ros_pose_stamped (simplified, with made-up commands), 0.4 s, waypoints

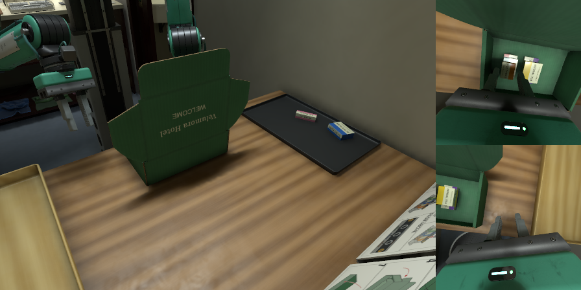R 456 -210 911, 47 0 -88, 31 -94 17, 30. L 501 75 853, 21 -1 -98, -1 -100 1, 42. Base. Camera 1086 -279 1279, -64 48 -61, 58 81 4
right_pose: {position: {x: 0.4558, y: -0.2103, z: 0.9109}, orientation: {x: 0.955, y: 0.172, z: 0.238, w: 0.045}}
right_gripper: {position: 0.0304}
left_pose: {position: {x: 0.5008, y: 0.0752, z: 0.8531}, orientation: {x: 0.994, y: -0.005, z: 0.106, w: 0.005}}
left_gripper: {position: 0.0417}
base: {forward: 0.0000, left: 0.0000, turn_left: 0.000}

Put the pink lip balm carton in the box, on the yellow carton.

right_pose: {position: {x: 0.4558, y: -0.2103, z: 0.9108}, orientation: {x: 0.955, y: 0.172, z: 0.238, w: 0.045}}
left_pose: {position: {x: 0.5005, y: 0.1581, z: 0.8765}, orientation: {x: 0.990, y: 0.054, z: 0.129, w: -0.006}}
base: {forward: 0.0001, left: -0.0001, turn_left: 0.000}
